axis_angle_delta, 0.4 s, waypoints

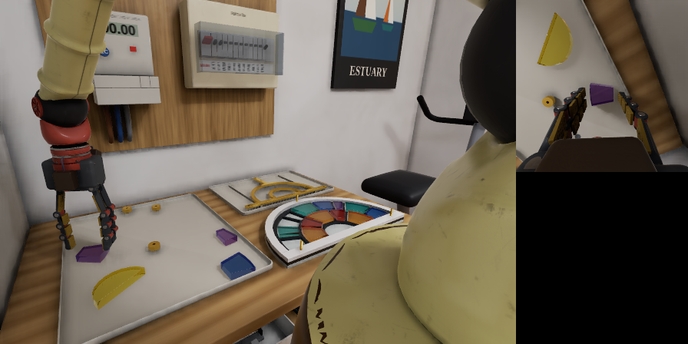R 690 58 51, 0 0 -100, 72 70 0, 66. Base. Camera 92 251 361, 57 -76 -30, -80 -60 0

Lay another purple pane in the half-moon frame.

position: 0.0 -0.2 -0.1; rotation: 0.25 0.06 -0.97 0.1
base: 0.0 0.0 0.0
